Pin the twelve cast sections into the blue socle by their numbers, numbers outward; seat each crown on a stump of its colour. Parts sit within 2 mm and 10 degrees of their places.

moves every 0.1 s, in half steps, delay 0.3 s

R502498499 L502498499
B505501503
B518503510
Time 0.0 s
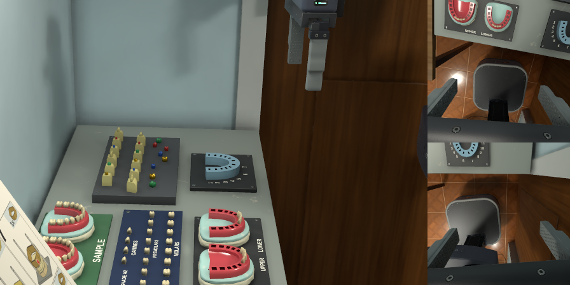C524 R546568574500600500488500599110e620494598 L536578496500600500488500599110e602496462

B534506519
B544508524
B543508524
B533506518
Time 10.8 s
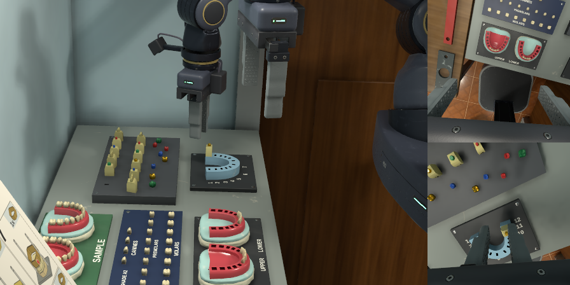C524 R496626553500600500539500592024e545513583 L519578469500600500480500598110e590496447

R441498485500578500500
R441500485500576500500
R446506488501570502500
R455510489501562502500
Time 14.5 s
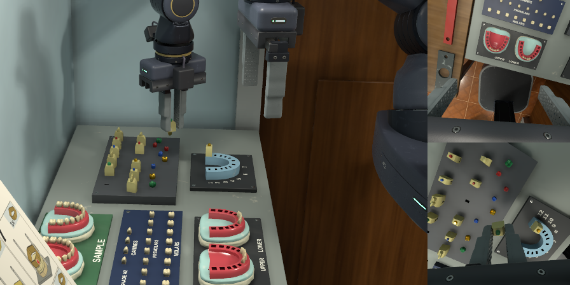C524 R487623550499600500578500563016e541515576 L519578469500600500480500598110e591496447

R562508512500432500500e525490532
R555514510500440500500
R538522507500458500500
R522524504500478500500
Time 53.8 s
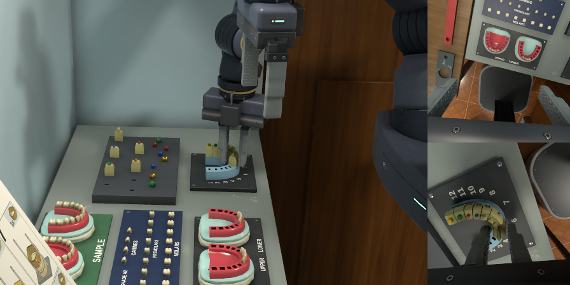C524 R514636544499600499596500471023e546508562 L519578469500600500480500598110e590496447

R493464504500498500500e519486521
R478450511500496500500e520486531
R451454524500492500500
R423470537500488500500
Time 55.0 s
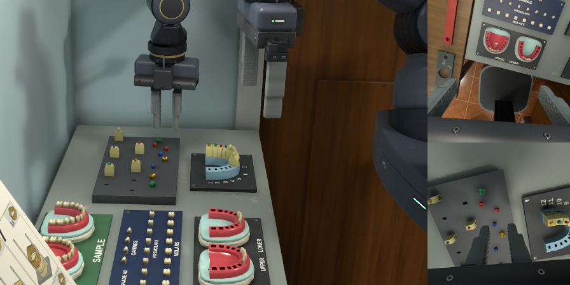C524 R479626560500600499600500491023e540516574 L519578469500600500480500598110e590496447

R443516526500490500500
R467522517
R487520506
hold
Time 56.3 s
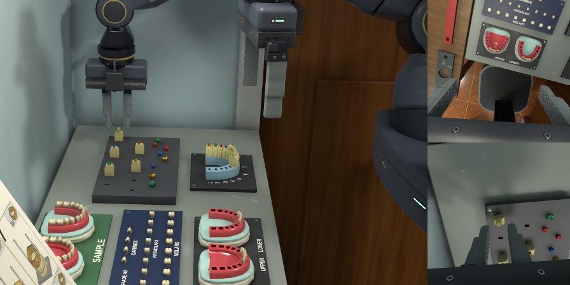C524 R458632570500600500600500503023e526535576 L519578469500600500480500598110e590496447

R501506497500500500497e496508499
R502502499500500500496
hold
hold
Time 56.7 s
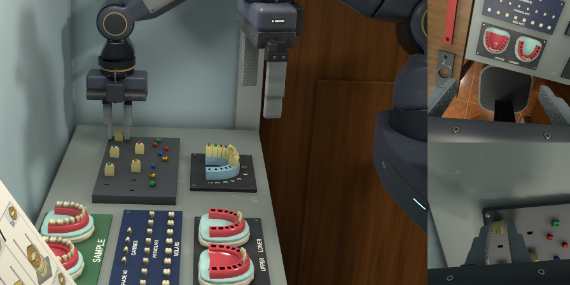C524 R458637570500600500600500502023e525538577 L519578469500600500480500598110e591496447

R501496497501500502497
hold
R502498499500500500497
hold
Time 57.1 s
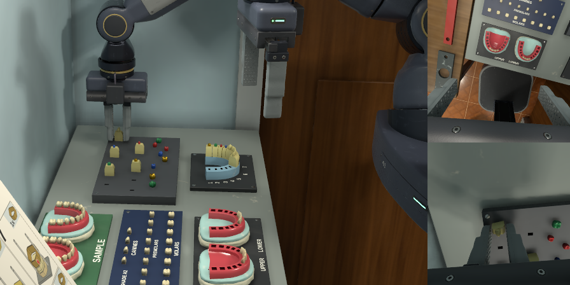C524 R458638570500600500600500502019e525538577 L519578469500600500480500598110e590496447

R502490499
R502476499
R509454495500502500500
R520434490500508500500
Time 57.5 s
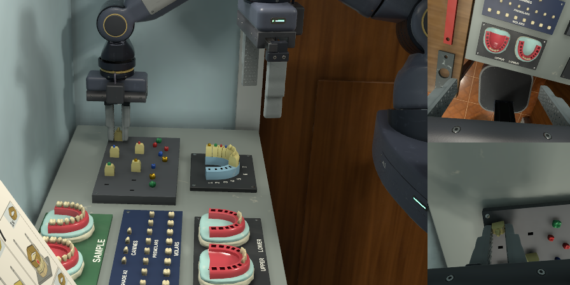C524 R458638570500600500600500502016e525538577 L519578469500600500480500598110e590496447

R543432476502518499500
R570450461502530499500
R591474450500538500500
R597490449500542500500
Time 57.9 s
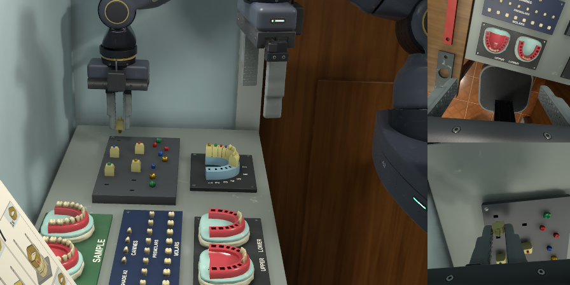C524 R460630569500600499600500500016e528532576 L519578469500600500480500598110e590496447

R598496446500544500500
R598498446500544500500
R600498445500544500500e545458475
R600498445499544498500
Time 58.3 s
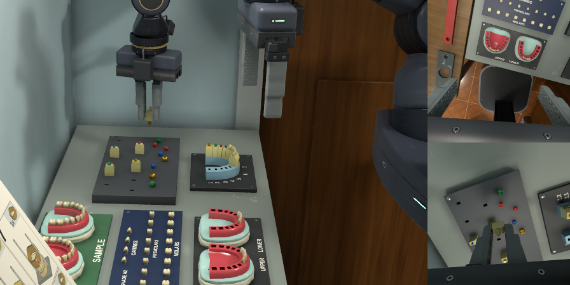C524 R476623560500600500597500475016e538517572 L519578469500600500480500598110e590496447

R596502447499542498500
R587510452500538500500
R566520464500528500500e515488455
R536526482499516498500e499500456
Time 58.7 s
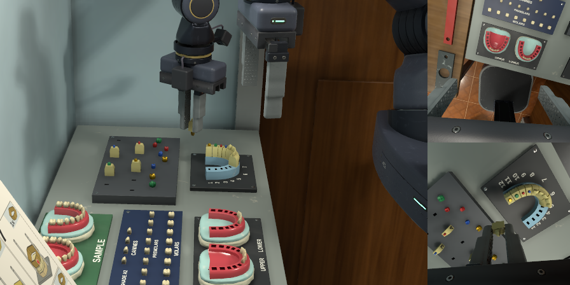C524 R497623549500600500584500446016e548507567 L519578469500600500480500598110e590496447

R515522493
R506512498500502500500
hold
hold
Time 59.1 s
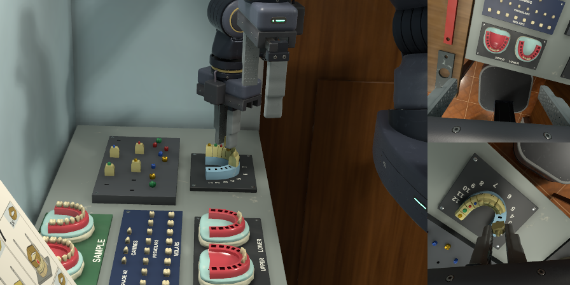C524 R510627541500600500571500430016e552504558 L519578469500600500480500598110e590496447

hold
R502508499
R503520501499500503500
R504524501
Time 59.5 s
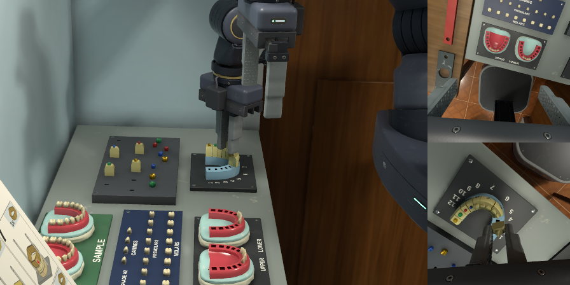C524 R511629541500600500571500429016e551504557 L519578469500600500480500598110e590496447

R504522501
R503518501e488510483
R501516502e492510482
R502512499e492508488
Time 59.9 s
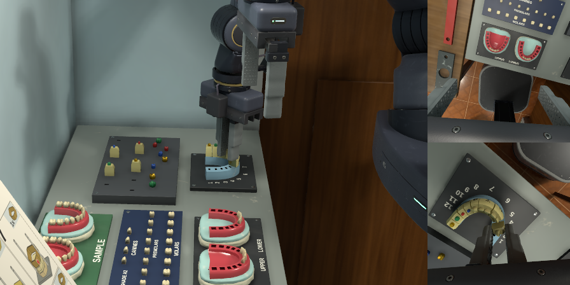C524 R511632541499600499571500429016e549506556 L519578469500600500480500598110e590496447

R502508499
R502504499
hold
hold
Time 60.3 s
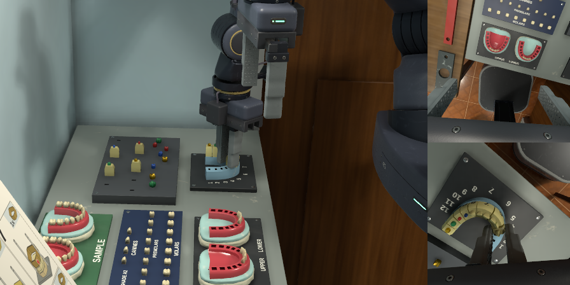C524 R511636541499600499571500429016e547508553 L519578469500600500480500598110e590496447

R501500502500500500508
hold
hold
R502500499
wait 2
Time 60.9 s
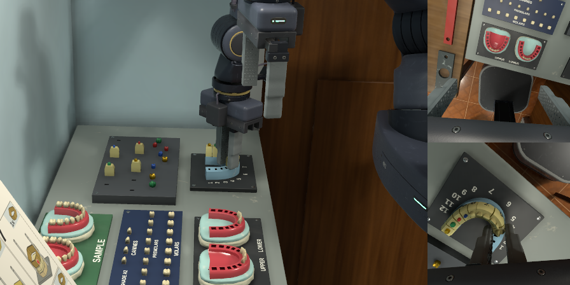C524 R511636541499600499571500429017e547508553 L519578469500600500480500598110e590496447

R503492501
R503480501
R494466502500496500500
R483452505500488500500
R459454515501476502500
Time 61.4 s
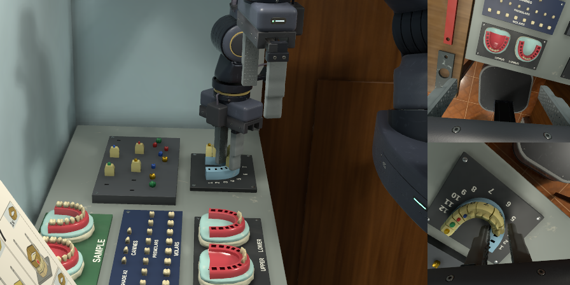C524 R511636541499600499571500429024e547508553 L519578469500600500480500598110e590496447

R431468526501460502500
R410486533500450500500
R400494536500444500500
R403500537500444500500
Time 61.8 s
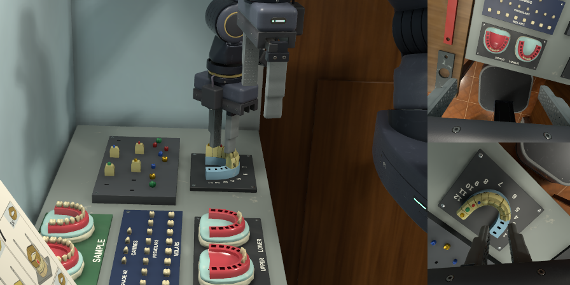C524 R507628543499600499577501436024e551505557 L519578469500600500480500598110e590496447

R403500537501444502500
R412504532501448502500
R427512527501456502500
R450518520500470500500
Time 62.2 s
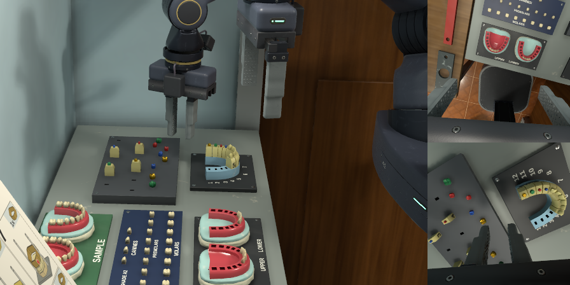C524 R487626550499600499595500469024e542512564 L519578469500600500480500598110e590496447

R472522511502484499500
R490518503502492499500
hold
hold
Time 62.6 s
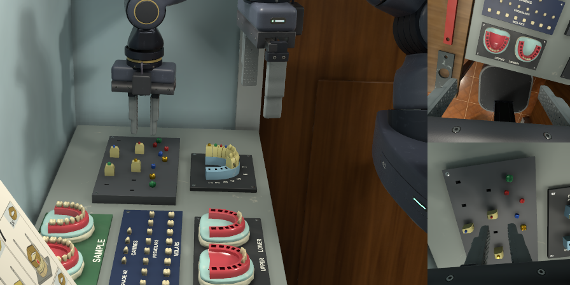C524 R471628556500600499600500500024e533522568 L519578469500600500480500598110e590496447

R502498499
hold
R502504499
R502516499
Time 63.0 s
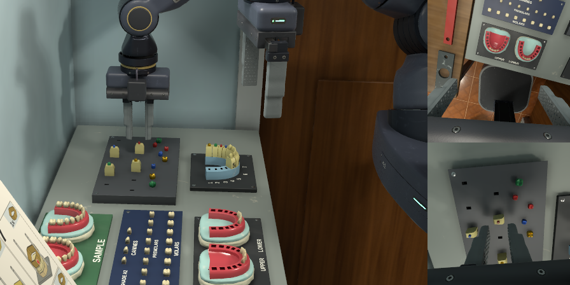C524 R470631556500600500600500503024e531525568 L519578469500600500480500598110e591496447

R504526499
R502528499
R502522499
R503514501
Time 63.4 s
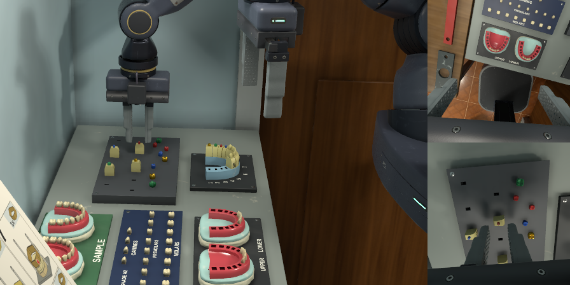C524 R470633556500600500600500503024e531525567 L519578469500600500480500598110e590496447

R503506501500500500497
R502500499500500500496
hold
R502498499
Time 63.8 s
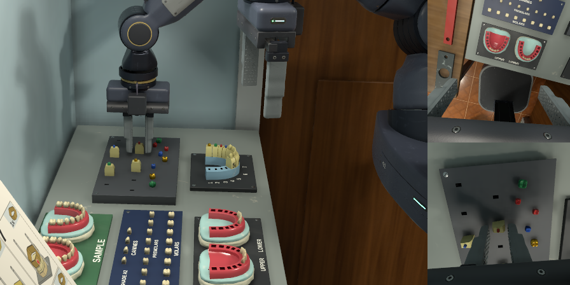C524 R470638556500600500600500503024e529528567 L519578469500600500480500598110e590496447

R502498499500500500497
hold
R502498499500500500497
hold
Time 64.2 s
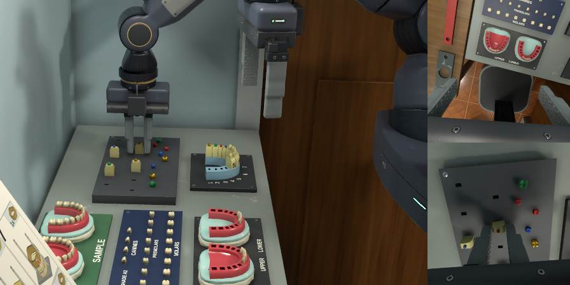C524 R470638556500600500600500503017e529528567 L519578469500600500480500598110e590496447

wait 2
R502492499
R502480499
R508458498500504500500
R515438495500512500500
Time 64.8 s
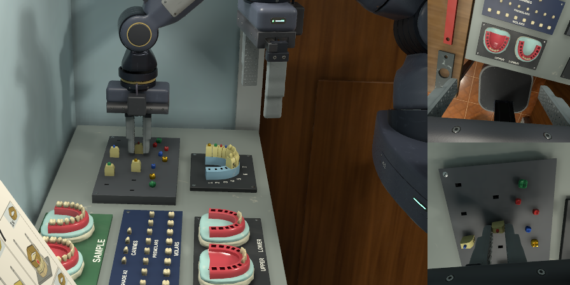C524 R470638556500600500600500503016e529528567 L519578469500600500480500598110e590496447

R535434485501528502500e537450499
R563448474500548500500e547442489
R583468465500564500500
R591486463500570500500
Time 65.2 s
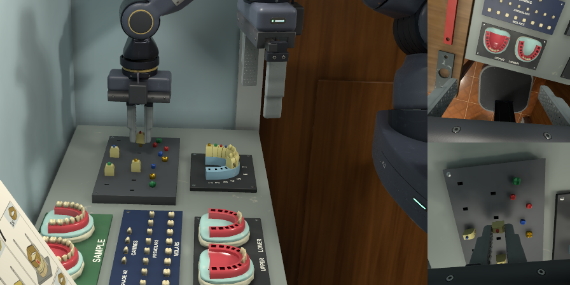C524 R471630556500600500600500499016e532523567 L519578469500600500480500598110e590496447

R593496462500572500500
R594498460500574500500
R589504464502568499500
R580512467501562497500
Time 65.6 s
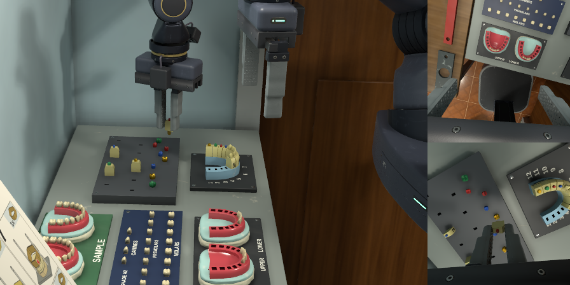C524 R486623549500600500591500459016e543511563 L519578469500600500480500598110e590496447

R560522477499548498500e520492450
R536526487500528500500e506504452
R515520495500510500500e496508468
hold
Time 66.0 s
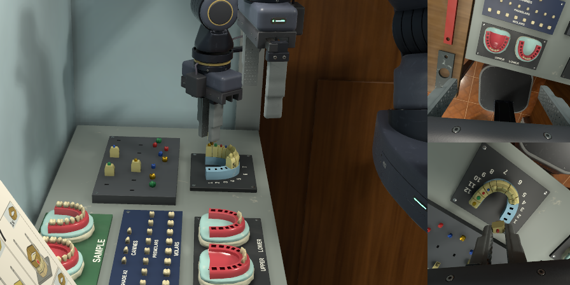C524 R504624542500600500561500421016e552504554 L519578469500600500480500598110e590496447

hold
hold
R502512499
R504522501
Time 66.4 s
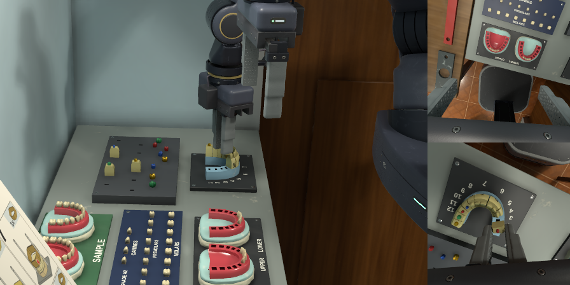C524 R509628540500600500551500414016e552505547 L519578469500600500480500598110e590496447

R504526501501500502500e486514483
R503520501e490512480
R503518501e489512487
R503514501e487510493
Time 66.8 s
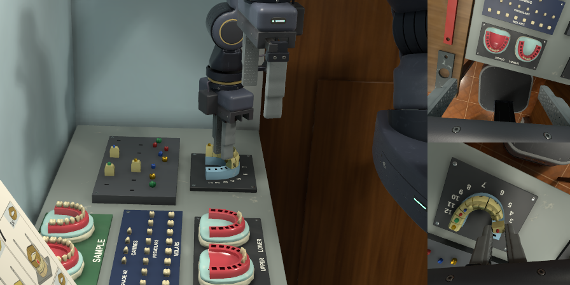C524 R509631540500600500551500414016e551506547 L519578469500600500480500598110e590496447

R502512499e489510497
R502510499e491508499
Re494506500
hold
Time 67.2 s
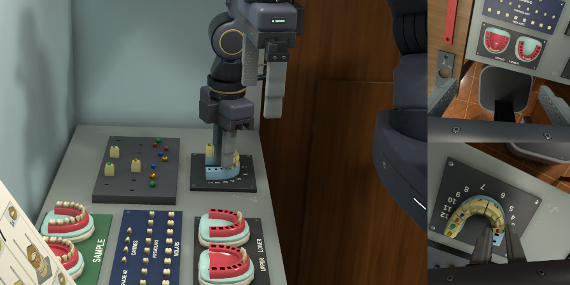C524 R509635540499600500551500414016e549508544 L519578469500600500480500598110e590496447

hold
hold
R503502501500500500508
hold
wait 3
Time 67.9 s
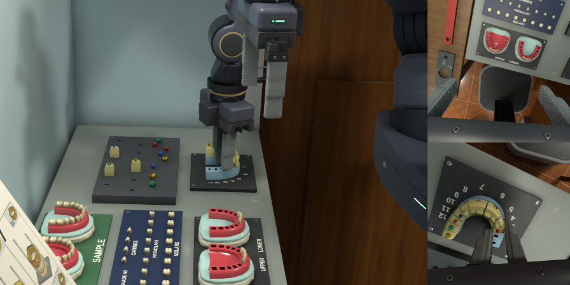C524 R509636540499600500551500414016e548509544 L519578469500600500480500598110e590496447

hold
R500490500
R500478500
R490462503500494500500
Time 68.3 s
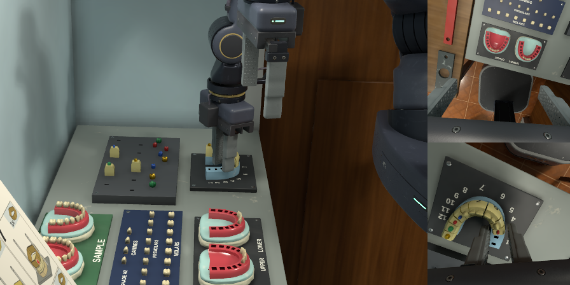C524 R509637540499600500551500414024e548509544 L519578469500600500480500598110e590496447

R473450506500482500500
R443452512500464500500
R414472519500448500500
R393490525500436500500
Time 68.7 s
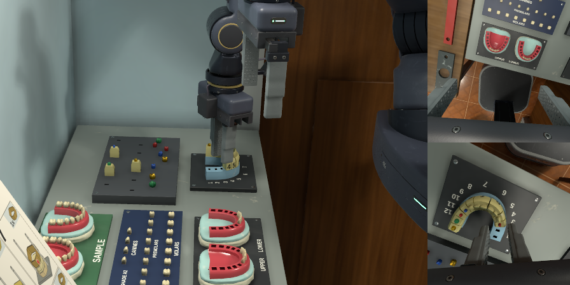C524 R507631541499600500553500415024e550507545 L519578469500600500480500598110e590496447

R385498528500430500500
R389500527500430500500
R390500524500430500500
R396502522498434501500
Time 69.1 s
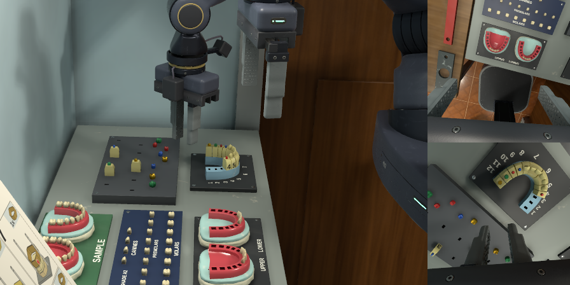C524 R488626545500600500582500442024e545510551 L519578469500600500480500598110e590496447

R408510521499442503500
R431518515501458502500
R464522507501478502500
R486518502500490500500
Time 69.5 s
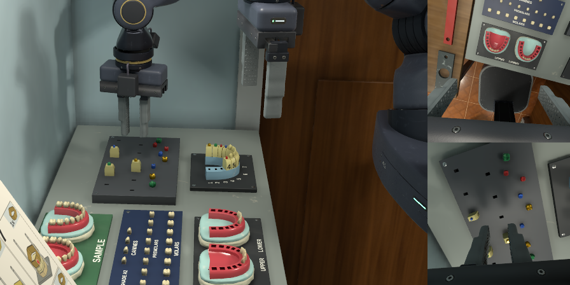C524 R466627550500600500599499487024e532523557 L519578469500600500480500598110e590496447

R496508501
hold
hold
hold
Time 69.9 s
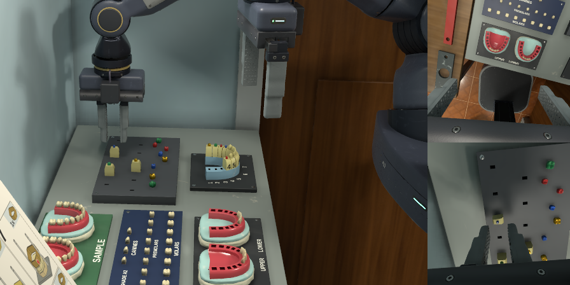C524 R459631551501600500600499503024e526532559 L519578469500600500480500598110e591496447

R504510499
R504522499
R504528501
R503524501
R503518501
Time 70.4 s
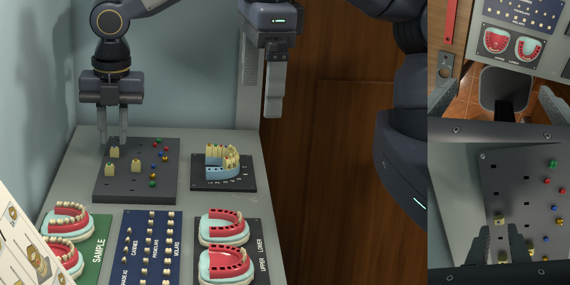C524 R459632551500600500600500503024e526533559 L519578469500600500480500598110e590496447

R502512499501500502497
hold
hold
hold
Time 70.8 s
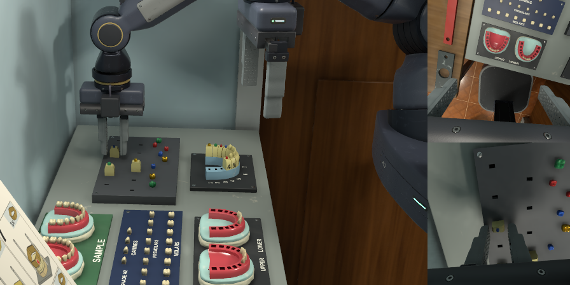C524 R459637551500600500600500503024e524536559 L519578469500600500480500598110e590496447

R500498500500500500496
R502498499500500500497
hold
R503498501500500500497
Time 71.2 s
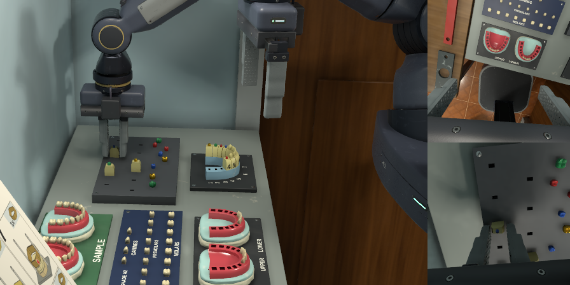C524 R459638551500600500600500503020e524536558 L519578469500600500480500598110e590496447

hold
hold
R502496499
R502484499
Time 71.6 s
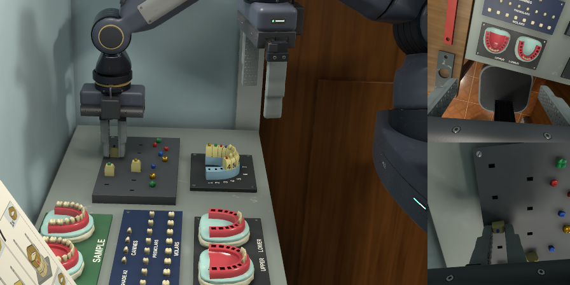C524 R459638551500600500600500503016e524536558 L519578469500600500480500598110e590496447

R504466499500502500500
R518442497500512500500
R537428491500526500500
R566438483500548500500
R593464477500568500500
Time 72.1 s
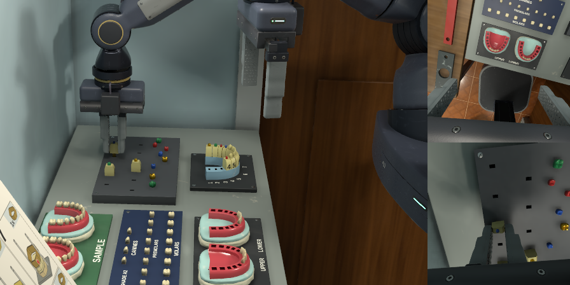C524 R459635551500600500600500502016e525534559 L519578469500600500480500598110e590496447

R607486473500578500500
R607494473500580500500
R605498475500580500500
R605500475500580500500
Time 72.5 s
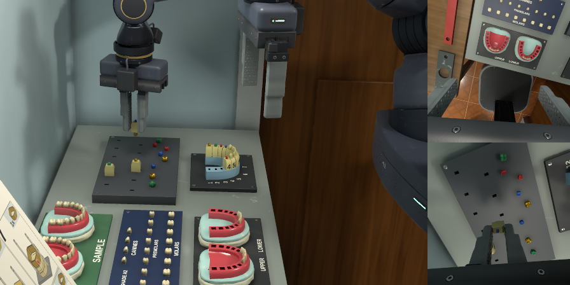C524 R471623548500600500595500470016e535519556 L519578469500600500480500598110e590496447

R599506475499574498500
R590514478499566498500e543482444
R561524487502544499500e523500440
R531528492502522499500e504512453
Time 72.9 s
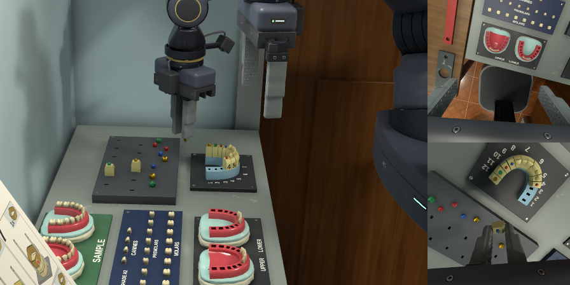C524 R493623543499600500563500423016e548508549 L519578469500600500480500598110e590496447

R510518499500508500500e495512477
R503506501
hold
hold
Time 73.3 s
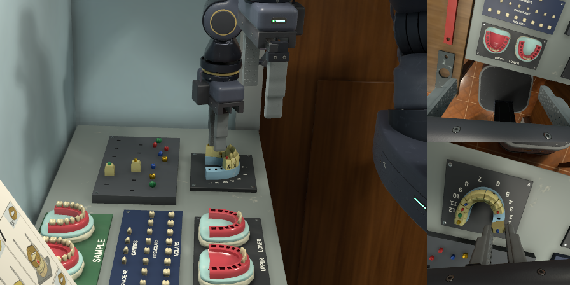C524 R506628539500600500534500406016e554506539 L519578468500600500480500598110e590496447

R502510499499500498500
R504522499e483516486
R504526501e484518482
R504522501e488516483
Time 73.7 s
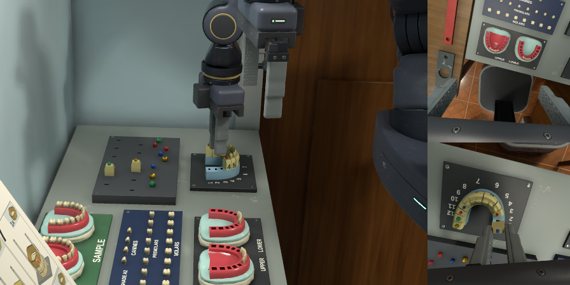C524 R506628539499600500533500406016e554507538 L519578469500600500480500598110e590496447

R503518501
R503514501
R503512501
R502510499
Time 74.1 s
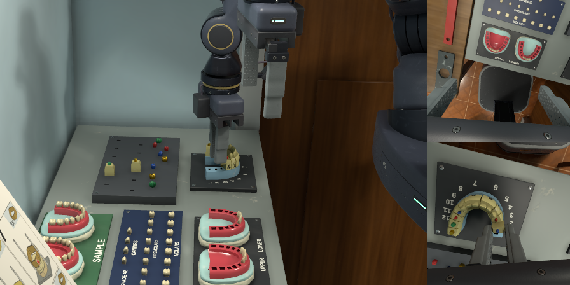C524 R507633539500600500533500406016e551510535 L519578469500600500480500598110e590496447

hold
hold
R502502499500500500507
hold
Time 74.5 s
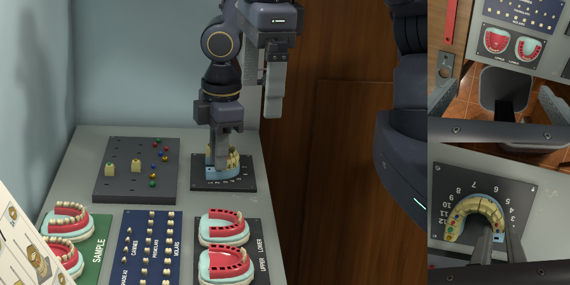C524 R507636539500600500533500406016e549512534 L519578469500600500480500598110e590496447

hold
hold
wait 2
R501494502
R501484502
